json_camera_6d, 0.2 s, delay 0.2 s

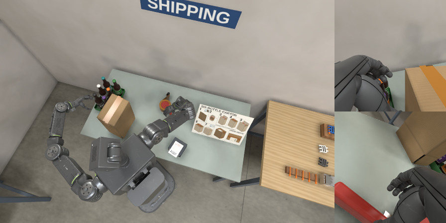R 22 26 1694, 0 41 91, -97 24 -11, 53, tips 13 6 104, 18 72 105, 3 72 105, -11 72 102, -24 75 92. L -536 -54 1365, 63 31 71, -17 95 -26, 64, tips 12 -1 105, 18 -78 105, 3 -77 105, -10 -78 102, -23 -79 90. Base. Camera 2370, 0 -40 -91
{"right": {"position": [0.022, 0.026, 1.694], "rotation": [0.261, 0.882, -0.392, -0.965, 0.239, -0.105], "gripper": 0.053, "thumb": [0.013, 0.006, 0.104], "index": [0.018, 0.072, 0.105], "middle": [0.003, 0.072, 0.105], "ring": [-0.011, 0.072, 0.102], "little": [-0.024, 0.075, 0.092]}, "left": {"position": [-0.536, -0.054, 1.365], "rotation": [0.759, -0.041, -0.650, -0.171, 0.950, -0.260], "gripper": 0.064, "thumb": [0.012, -0.001, 0.105], "index": [0.018, -0.078, 0.105], "middle": [0.003, -0.077, 0.105], "ring": [-0.010, -0.078, 0.102], "little": [-0.023, -0.079, 0.090]}, "base": [0.000, 0.000, 0.000]}

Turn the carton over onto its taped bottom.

{"right": {"position": [0.020, 0.017, 1.673], "rotation": [0.262, 0.880, -0.396, -0.965, 0.238, -0.111], "gripper": 0.053, "thumb": [0.013, 0.006, 0.104], "index": [0.018, 0.071, 0.105], "middle": [0.003, 0.072, 0.105], "ring": [-0.011, 0.071, 0.102], "little": [-0.024, 0.074, 0.092]}, "left": {"position": [-0.536, -0.054, 1.365], "rotation": [0.759, -0.041, -0.650, -0.171, 0.951, -0.259], "gripper": 0.064, "thumb": [0.011, -0.001, 0.104], "index": [0.018, -0.078, 0.105], "middle": [0.003, -0.077, 0.105], "ring": [-0.011, -0.078, 0.102], "little": [-0.023, -0.079, 0.090]}, "base": [0.000, 0.000, 0.000]}
